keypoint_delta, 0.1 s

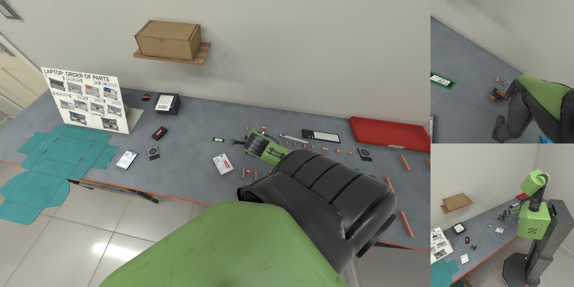R 164 614 358, 1 100 2, 37 -3 93, 23, tips 16 20 106, 17 74 107, 6 44 74, -10 40 66. Base. Camera 665, 0 86 52, 100 0 0

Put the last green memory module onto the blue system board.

R499500500498501496501501504t500499500i499499500m500500500r500500500 B525501559
